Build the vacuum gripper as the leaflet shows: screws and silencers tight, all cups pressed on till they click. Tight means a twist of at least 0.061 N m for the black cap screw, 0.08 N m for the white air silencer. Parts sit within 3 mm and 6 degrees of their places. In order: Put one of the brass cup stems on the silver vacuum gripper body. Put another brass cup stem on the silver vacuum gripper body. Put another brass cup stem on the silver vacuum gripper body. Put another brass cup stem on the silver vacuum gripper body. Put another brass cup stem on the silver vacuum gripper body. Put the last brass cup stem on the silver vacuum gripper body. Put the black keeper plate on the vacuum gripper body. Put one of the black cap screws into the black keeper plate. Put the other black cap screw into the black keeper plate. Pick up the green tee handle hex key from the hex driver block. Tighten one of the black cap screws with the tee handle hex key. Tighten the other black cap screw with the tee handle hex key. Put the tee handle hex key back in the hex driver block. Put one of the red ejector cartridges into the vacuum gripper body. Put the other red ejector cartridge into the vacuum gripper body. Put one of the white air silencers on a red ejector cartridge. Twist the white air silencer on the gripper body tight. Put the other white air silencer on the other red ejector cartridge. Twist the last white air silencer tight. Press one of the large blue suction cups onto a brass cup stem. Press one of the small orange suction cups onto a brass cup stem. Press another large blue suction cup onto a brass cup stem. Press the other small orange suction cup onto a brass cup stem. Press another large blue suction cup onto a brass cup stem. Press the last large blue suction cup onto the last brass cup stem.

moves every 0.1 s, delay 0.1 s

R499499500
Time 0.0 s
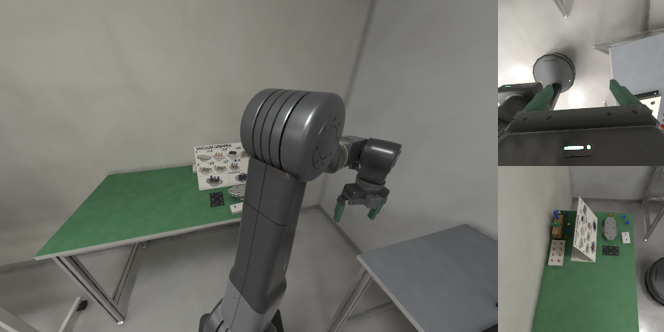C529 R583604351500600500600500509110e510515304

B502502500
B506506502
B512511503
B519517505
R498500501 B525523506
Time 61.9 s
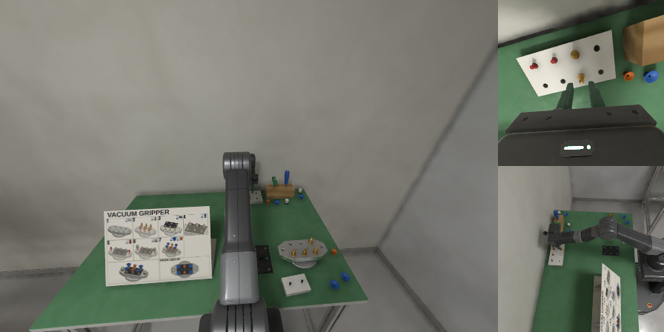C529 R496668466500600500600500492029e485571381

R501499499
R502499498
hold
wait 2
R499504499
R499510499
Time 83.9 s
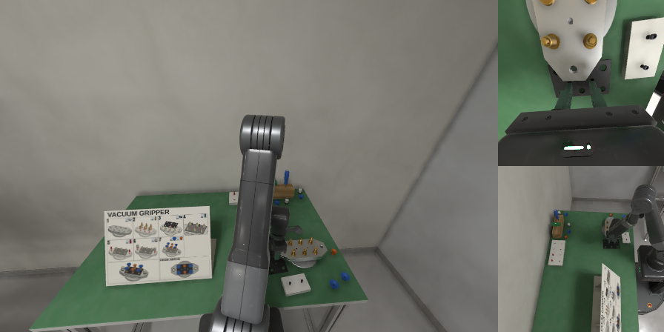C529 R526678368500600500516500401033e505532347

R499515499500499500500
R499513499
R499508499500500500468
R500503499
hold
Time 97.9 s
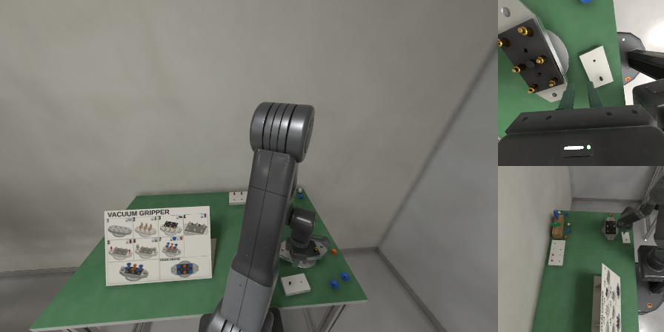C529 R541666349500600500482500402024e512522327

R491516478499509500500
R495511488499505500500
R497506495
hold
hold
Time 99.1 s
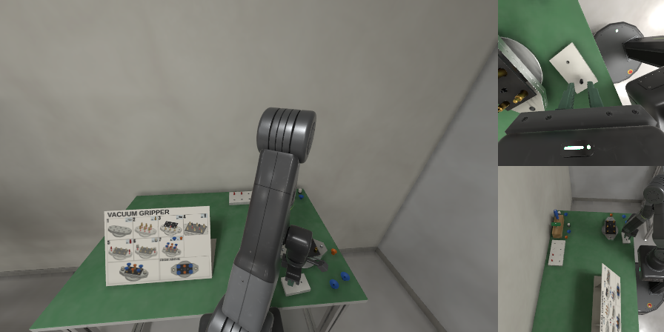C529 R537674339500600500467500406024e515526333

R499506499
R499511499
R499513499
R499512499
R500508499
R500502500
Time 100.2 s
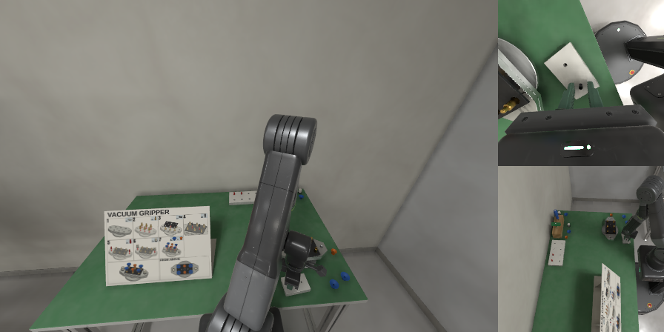C529 R537680339500600500467500406021e519530340

hold
hold
R500499500
R500494500
R500487500
R500479501500499500500
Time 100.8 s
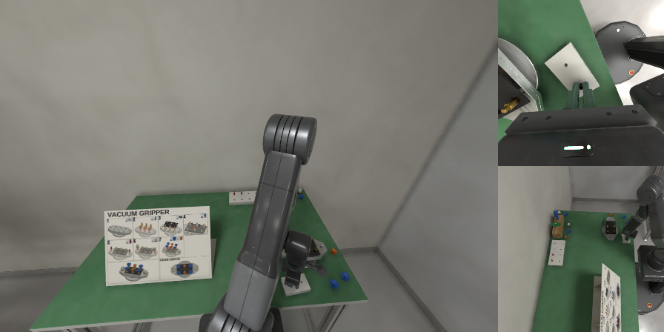C529 R537679339500600500467500406007e518530338

R503472505500497500500
R511469514500495500500
R519470524500494500500
R525474532500494500500
R527479536500494500500
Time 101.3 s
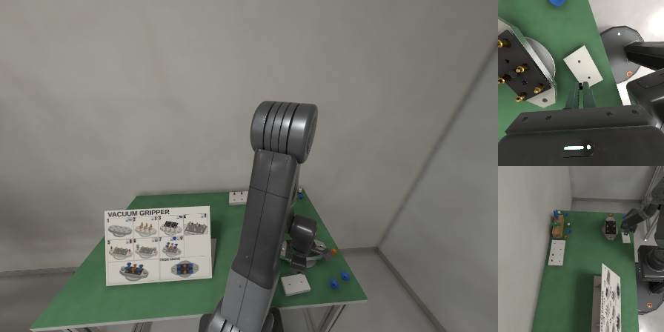C529 R543663347500600500474500403007e512521323

R528485537500494500500
R529489537500493499500
R529496537500493499500
R527504535500494500500
R521515528500495500500
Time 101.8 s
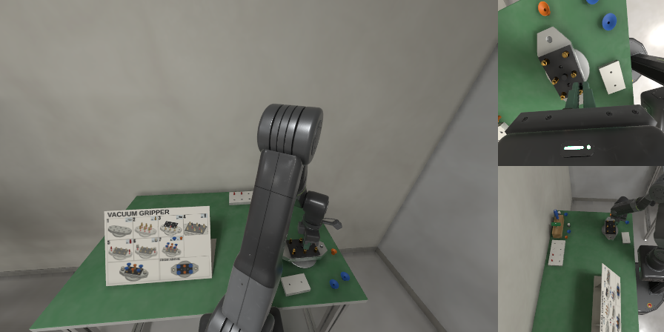C529 R557657365500600500485500401007e516524328

R514523518501495499500
R507522509501496499500
R502515502
R499507500
hold
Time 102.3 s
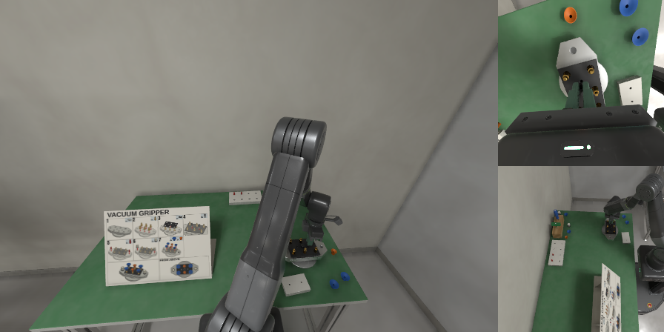C529 R564667374500600500492500400007e524532339

hold
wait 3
R499498498
hold
hold
hold
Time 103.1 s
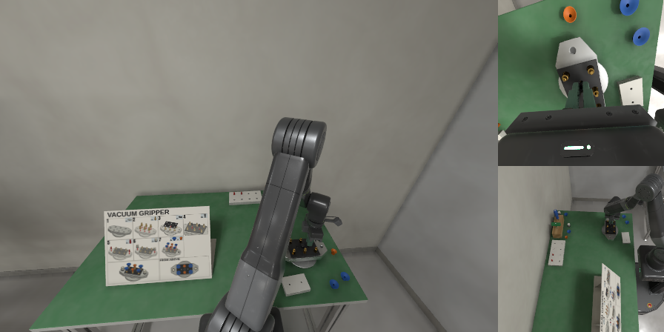C529 R564667374500600500492500400007e524532340

R499500499
R499502499
R499503499
R499504499
R499504499
R499504500
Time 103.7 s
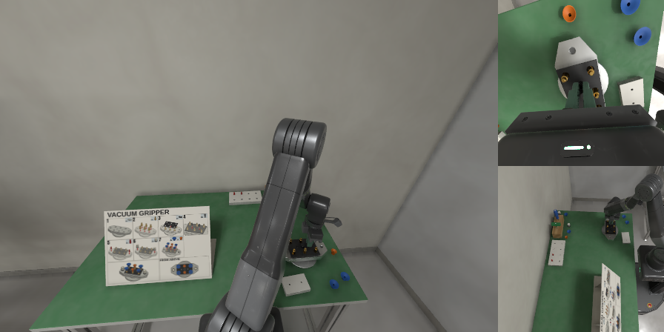C529 R564669374500600500492500400007e525533341

R499504500
R499504499
R499504499
R499504499
R499504499
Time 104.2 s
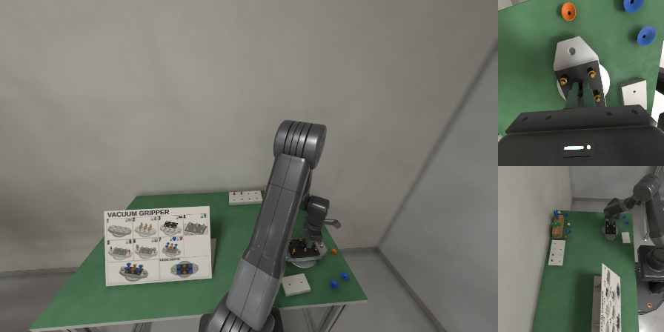C529 R564671374500600500492500400007e525534342

hold
hold
R499500499
R499499499500500500511
hold
hold
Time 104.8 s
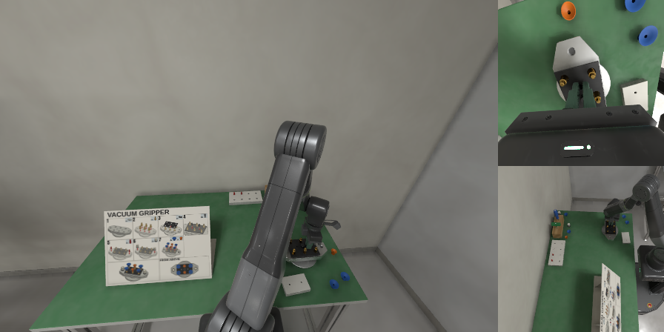C529 R564672374500600500492500400007e526535343

hold
R499498499
R499492499
R498485500
R496478503500499500500
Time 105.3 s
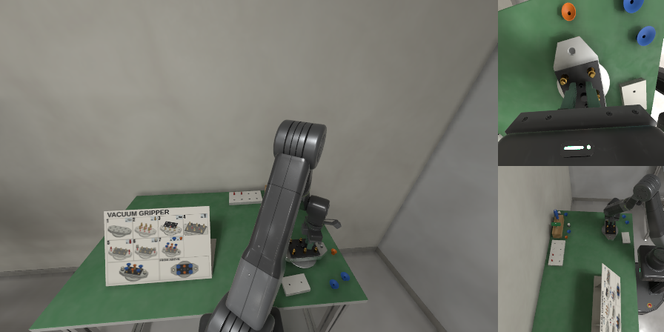C529 R564670374500600500492500400018e525534342

R491475507500499500540
R481477519500499500540
R471482531500498500540
R465487538500497500540
R463489539500497500540
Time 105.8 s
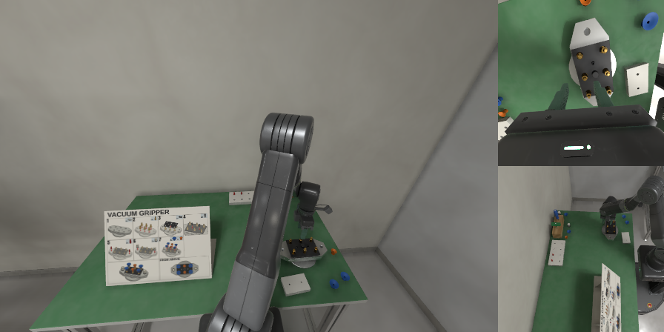C529 R554659384500600500495500400058e517529339

R462491539500497501534
R462492540
R463492541501498500500
R463492540501497500500
R462492539500497500500
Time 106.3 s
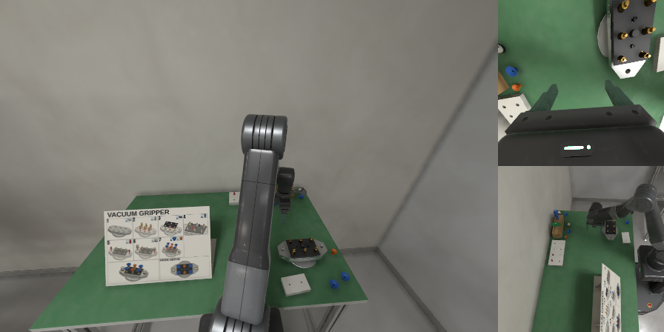C529 R534655406500600500500500400092e506531346

R462492540500497500500
R463492540
R463492539501498501500
R463492540501497501500
R463493540500497500500
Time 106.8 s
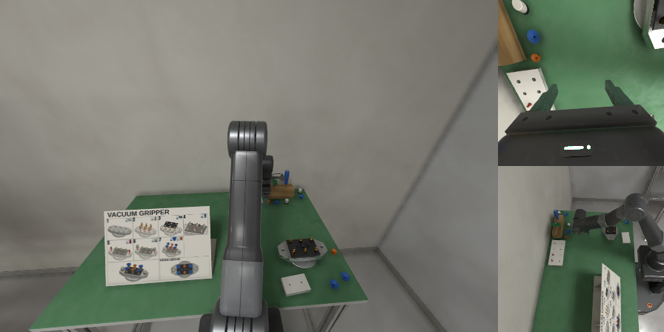C529 R514651428500600500505500400092e495537354

R465493537500497500500
R468494533
R477496524501499501500
R486498515501499501500
R494498506
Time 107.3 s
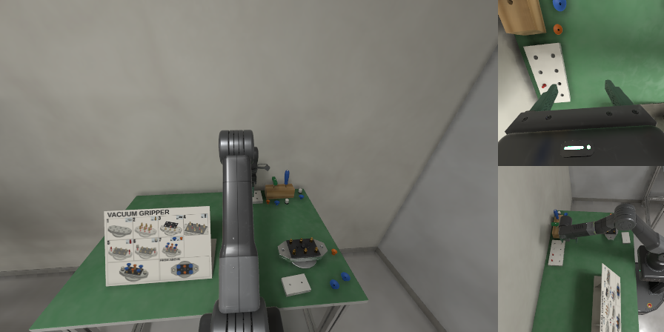C529 R498648445500600500509500400092e487546364

hold
R500499499
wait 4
R501499498
hold
hold
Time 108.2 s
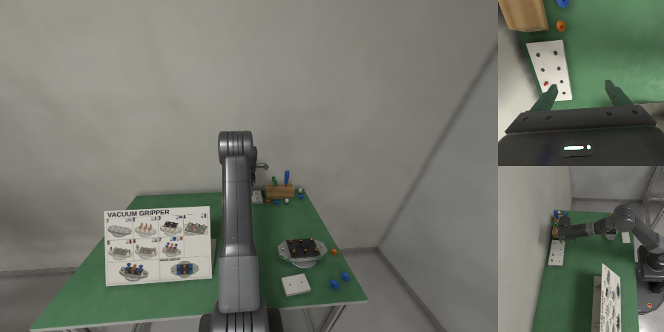C529 R497648447500600500509500400092e486547364

hold
B500496500
B500486500
B500471501
R503500500500500500500 B500457501
R504500500 B500447501
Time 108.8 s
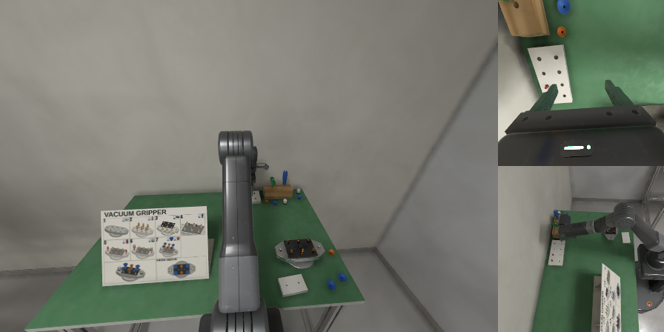C529 R498648446500600500509500400092e488547365

B500443501
B501443501
B501449501
B500458501
B500471500
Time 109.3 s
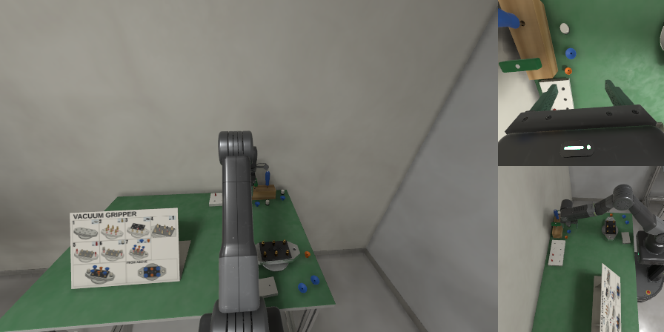C529 R497648447500600500509500400092e486547365

B500486500
hold
hold
hold
hold
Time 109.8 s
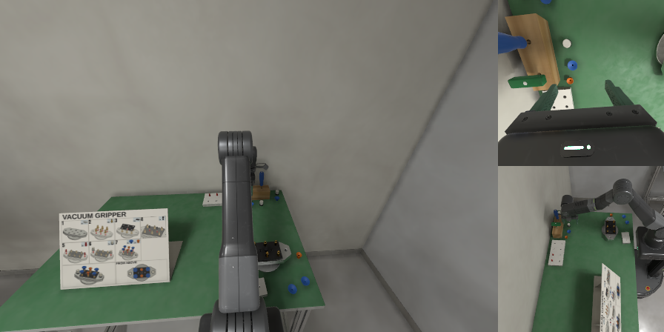C529 R497648447500600500509500400092e486547365

hold
hold
hold
R500499504
R500498511
R499496522
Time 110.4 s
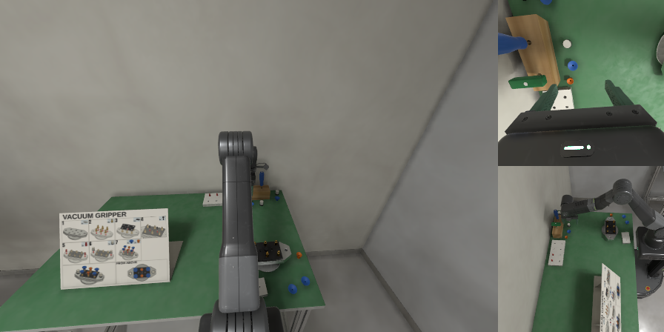C529 R497648447500600500509500400092e486547365

R498495531
R498495539
R498496543
R499498540
R499501534
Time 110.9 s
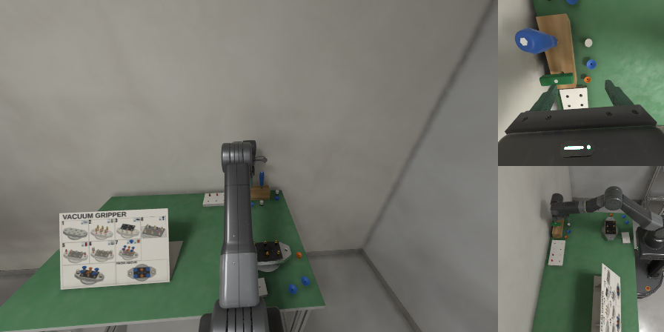C529 R496646465500600500509500400092e486562377

R499504522
R499506511
R500503504
hold
hold
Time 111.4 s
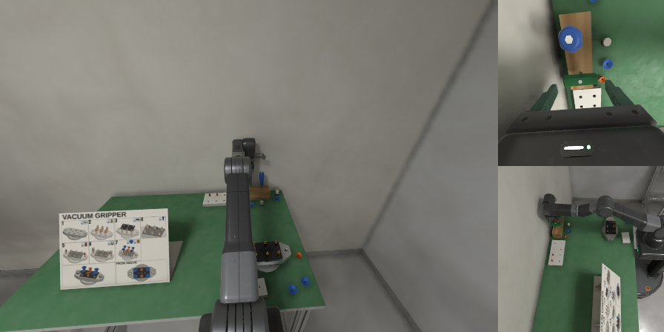C529 R496648476500600500509500400092e485578385

hold
R499504499
R499510499
R499518499
R500523499
R500526498
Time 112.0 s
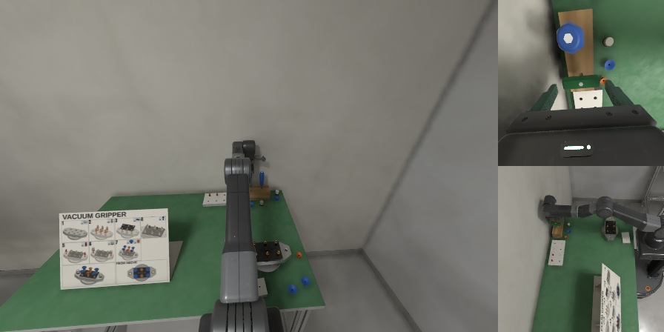C529 R496652477500600500509500400092e485579385

R500525498
R500519499
R500513499
R500506499
hold
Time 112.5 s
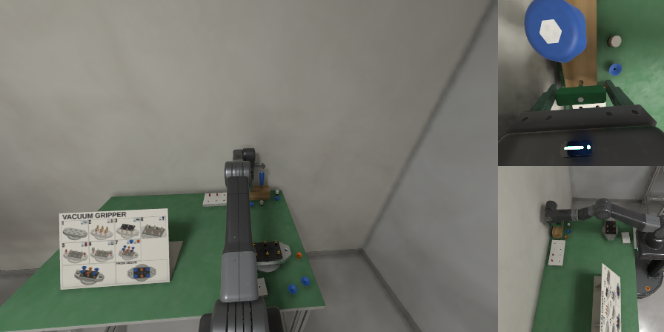C529 R496664476500600500509500400092e485583387

hold
R499499499500501500460
R499499499500501500460
R500499498500500500460
R500499498500500500460
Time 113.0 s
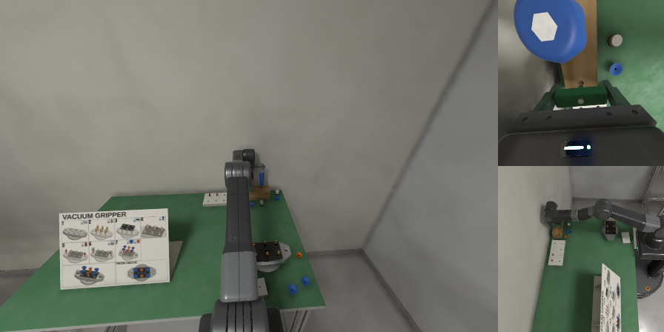C529 R496665477500600500508500400076e485584387

R500499499500500500490
R500499499500500500490
R500498499501500500490
R500494499
R500489499
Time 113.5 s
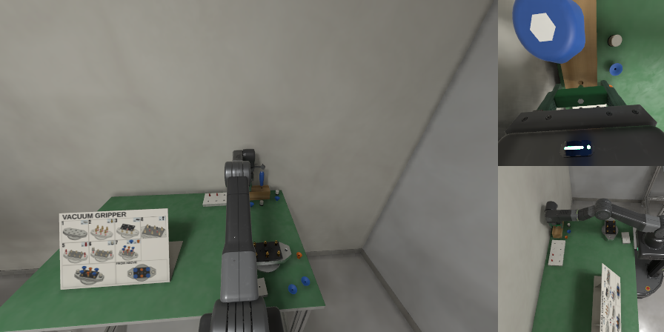C529 R496665476500600500508500400075e485583387

R500480499
R500471499
R500466498
R500469498
R500477499
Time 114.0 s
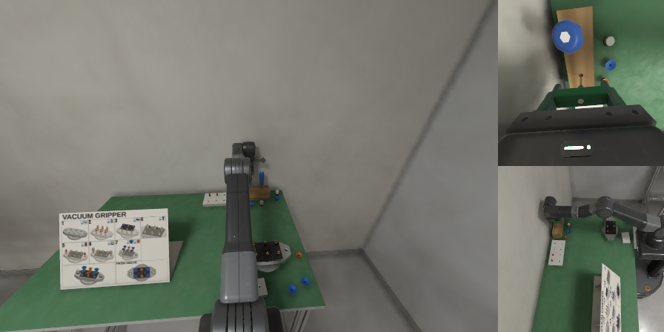C529 R496652476500600501508501400075e485579385

R500485499
R500493499
R500497499
hold
hold
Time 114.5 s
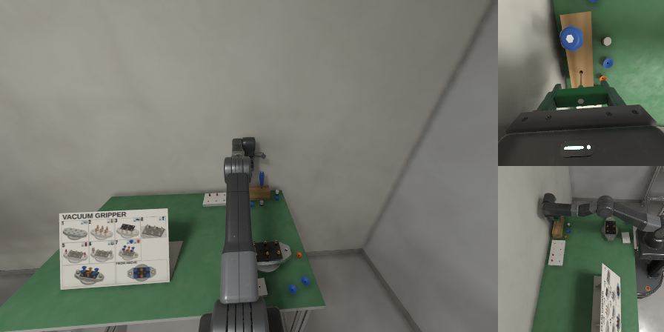C529 R496647477500600500508500400075e485578384

R500492498
R500485497500497500500
R501482489500485500500
R503484478500472500500
R504487467500461500500
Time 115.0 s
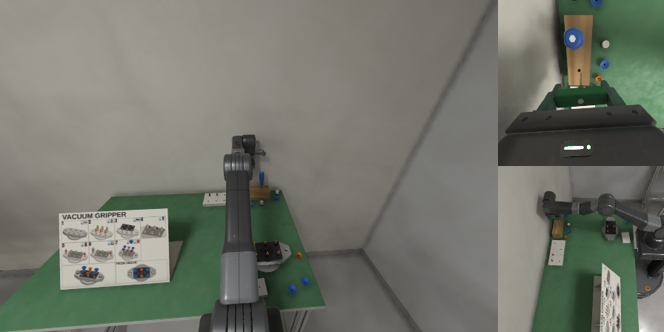C529 R496641473500600500524500403075e485574382

R505493459500454500500
R505498455500451500500
R505500455499450500500
R505502455499449499500
R505502456500450499500
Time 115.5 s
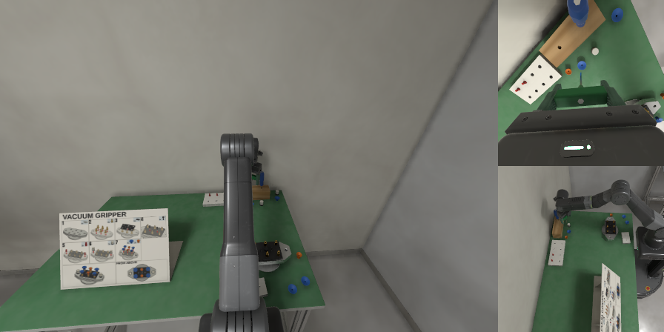C529 R499639452499600500590501457075e487549367

R505501455500450500500
R505502455500450500500
R505502455500450500500
R505502456499450500500
R505502456499450499500
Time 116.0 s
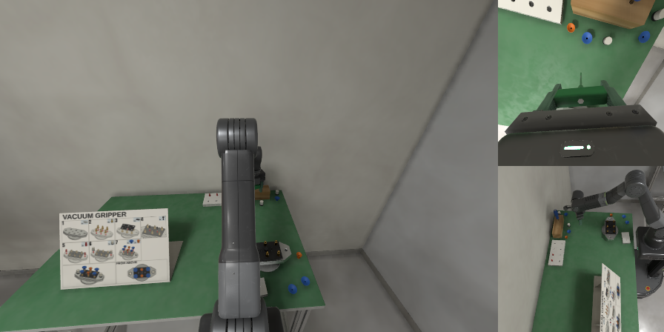C529 R502641428499600501588500548075e489535351

R506502456500450499500
R505501455500450500500
R505502455500450500500
R505502455500449500500
R505502455500449500500
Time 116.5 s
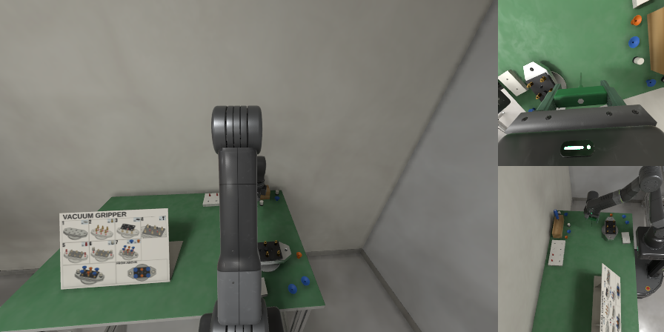C529 R505643404500600500513500599075e490525337

R505502456500450500500
R505503456500450500500
R505503456500450499500
R505504456500451499500
R505506460500455500500
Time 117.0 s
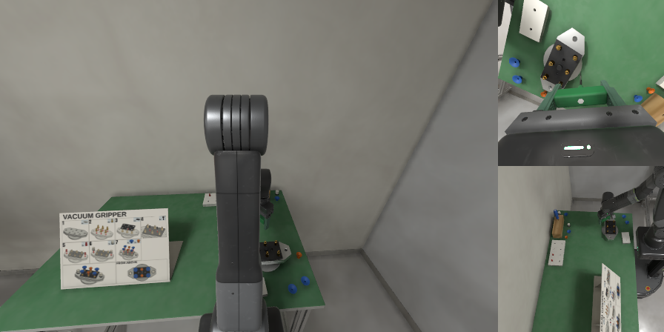C529 R508645381500600501427500568075e492518322

R504507467500462500500
R502508478499474500500
R501508488499486500500
R501505495
R500501498500499500500
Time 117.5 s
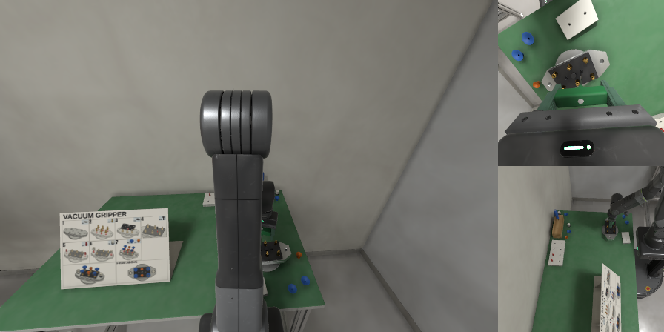C529 R510649368500600500403500524075e492516315

hold
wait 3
R500500500
hold
hold
hold
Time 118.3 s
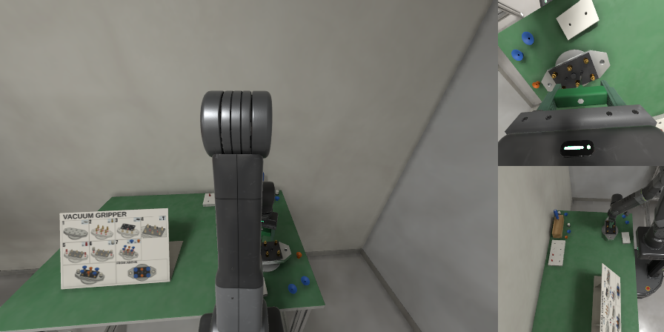C529 R510649368500600500403500524075e492516316

R498503500
R497506500
R498508500
R499508500
hold
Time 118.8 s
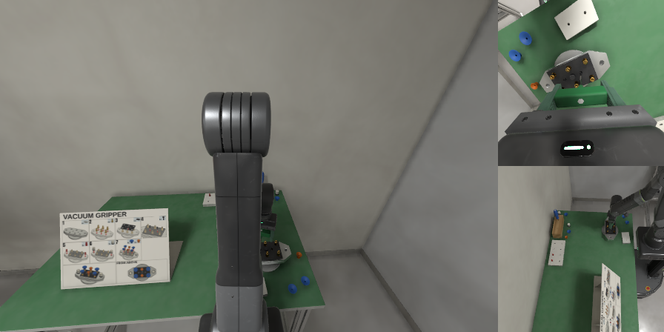C529 R509651369500600500403500524075e492517318

hold
R500502500
R500497500
R500496500
R500497500
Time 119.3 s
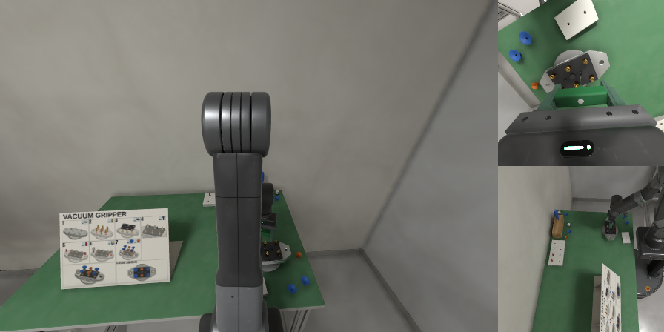C529 R509650369500600500403500524075e492517317

R500499500
R500501500
R500505500
R500507499
R499505499
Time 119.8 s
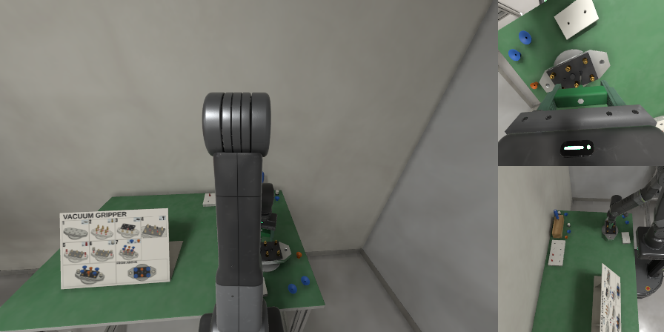C529 R509652369500600500403500524075e492517318

R499503499
hold
hold
R499503499500523500500
R499503499500546500500
R499503499500555501500
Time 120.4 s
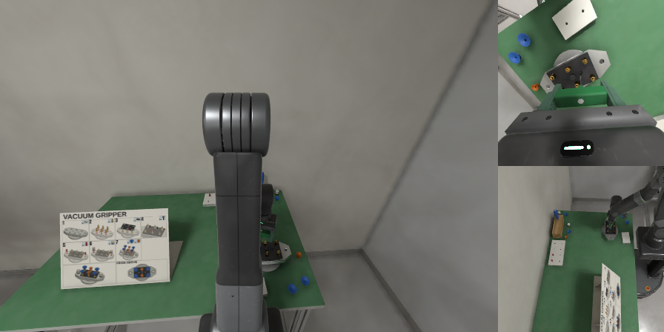C529 R509652369500600500407500536075e492517319

R499503499500556501500
R499503499500556501500
R499503499500556501500
R499503499500556501500
R499503499499556501500
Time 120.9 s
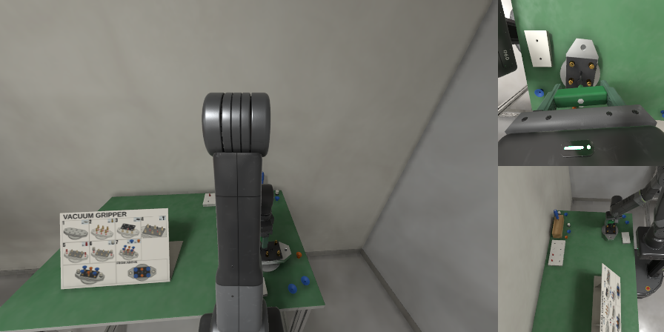C529 R509652369500600501494499600075e492517318

R499503500499556501500
R499503499500556501500
R498503499500556501500
R498503500500556501500
R498503500500556501500
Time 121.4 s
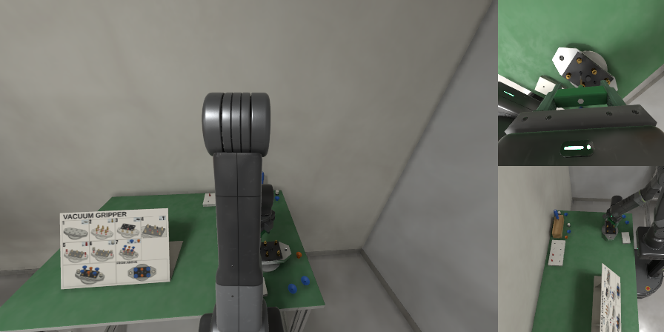C529 R509652369500600501577499564075e492517319

R499503500500556501500
R499503500500556501500
R499503500500556501500
R499503500500556501500
R499503500500556501500
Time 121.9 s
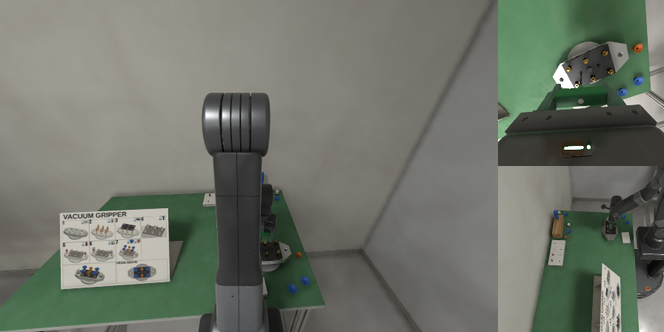C529 R509652369501600500594499466075e492517319

R499503500500556501500
R499503500501556501500
R499503500501556501500
R499503500500556501500
R499503500500556501500
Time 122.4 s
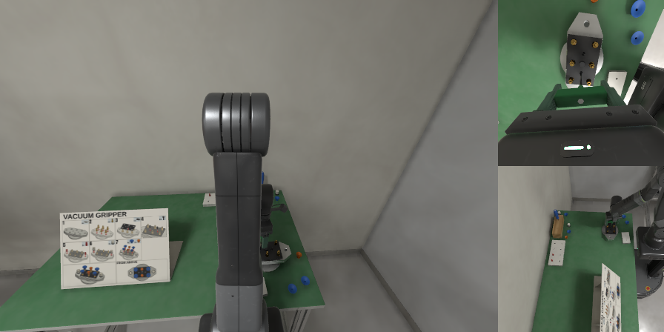C529 R509652369500600500519500402075e492517319

R499503500500556500500
R499503500500556500500
R499503500500556501500
R500503499501556501500
R500503499501553501500
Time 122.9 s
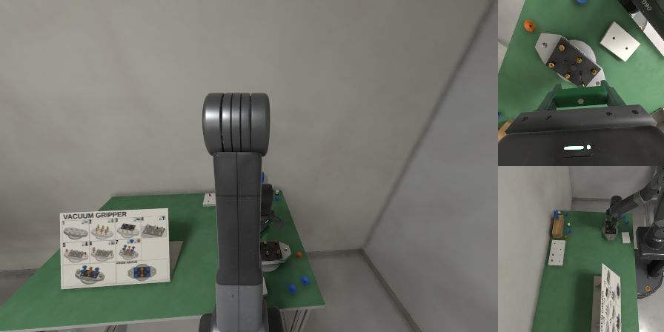C529 R509652369500600500418500442075e492517319

R499503500500533500500
R499503500499512500500
hold
hold
R499501499
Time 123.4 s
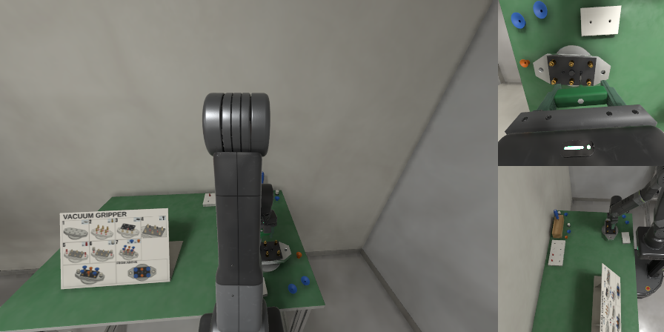C529 R509652369500600500402500479075e492517319

R499498499500497501500
R499498499500477501500
R499498499500456501500
R499499499500447500500
R499499500500445500500
